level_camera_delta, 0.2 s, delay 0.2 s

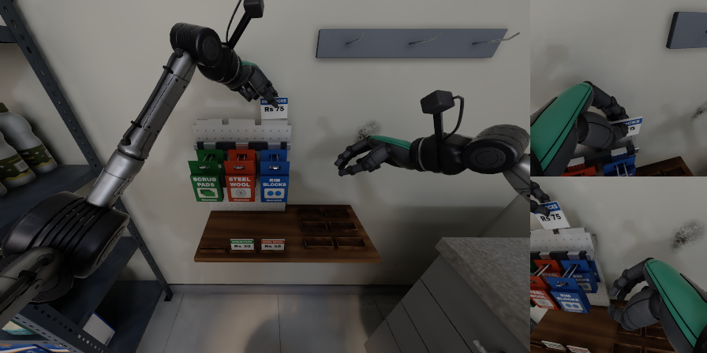R 183 212 371, -69 70 20, 15 -14 98, 13, tips 15 33 124, 23 60 125, 7 61 125, -10 40 66, -21 39 59. L 21 88 496, 64 73 22, 7 23 -97, 0, tips 15 -40 124, 24 -54 126, 7 -54 125, -10 -42 56, -22 -42 51. Base. Head 0 22. Camera 515, 0 54 84, 100 0 0

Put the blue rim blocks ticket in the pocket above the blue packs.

R500500500500500500499t500500500i499499500r500500500l500500500 L504504545503499499500t502486495i498508497m499505497r500500500l501501501 B500500500
